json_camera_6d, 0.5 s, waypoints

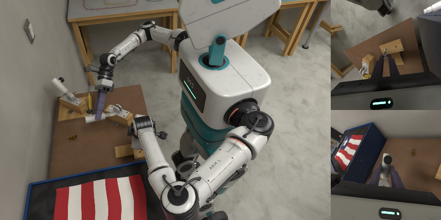R -304 29 1048, -19 98 -2, -46 -7 88, 31. L -126 125 1027, -19 28 94, -8 95 -30, 18. Base. Camera 944, 0 -67 -74
{"right": {"position": [-0.304, 0.029, 1.048], "rotation": [-0.866, -0.173, -0.469, -0.464, -0.070, 0.883], "gripper": 0.031}, "left": {"position": [-0.126, 0.125, 1.027], "rotation": [0.978, 0.132, 0.163, -0.078, 0.951, -0.300], "gripper": 0.018}, "base": [0.000, 0.000, 0.000]}

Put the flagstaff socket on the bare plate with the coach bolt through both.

{"right": {"position": [-0.295, -0.079, 1.071], "rotation": [-0.715, -0.599, -0.360, -0.597, 0.254, 0.761], "gripper": 0.000}, "left": {"position": [-0.212, 0.084, 1.072], "rotation": [0.931, -0.362, -0.040, 0.363, 0.932, 0.019], "gripper": 0.000}, "base": [0.000, 0.000, 0.000]}
